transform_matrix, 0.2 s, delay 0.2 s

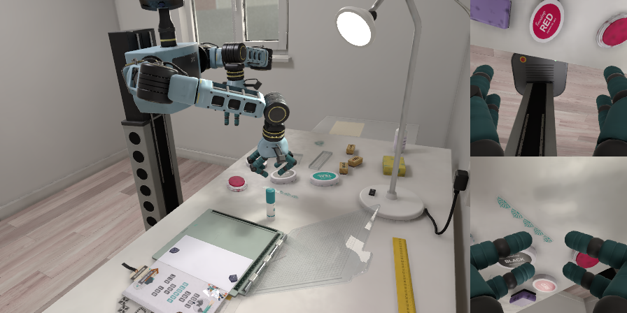R 518 -284 88, -11 18 -98, -86 -51 1, 28, tips 19 -22 109, 19 22 109, -19 22 109, -19 -22 109. L 341 -69 194, 0 0 -100, 0 -100 0, 112, tips 19 66 131, 19 -66 131, -19 -66 131, -19 66 131. Camera 740 -1108 535, -34 84 -41, 94 35 -6
right matrix: 0.495 -0.862 -0.112 0.518 -0.843 -0.508 0.176 -0.284 -0.208 0.007 -0.978 0.088; gripper: 0.028; thumb: 0.019 -0.022 0.109; index: 0.019 0.022 0.109; middle: -0.019 0.022 0.109; ring: -0.019 -0.022 0.109
left matrix: 1.000 0.002 -0.001 0.341 0.002 -1.000 0.003 -0.069 -0.001 -0.003 -1.000 0.194; gripper: 0.112; thumb: 0.019 0.066 0.131; index: 0.019 -0.066 0.131; middle: -0.019 -0.066 0.131; ring: -0.019 0.066 0.131

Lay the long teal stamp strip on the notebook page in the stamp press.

right matrix: 0.751 -0.634 -0.184 0.540 -0.615 -0.774 0.153 -0.265 -0.239 -0.001 -0.971 0.061
left matrix: 1.000 0.001 -0.002 0.341 0.001 -1.000 0.002 -0.069 -0.002 -0.002 -1.000 0.194
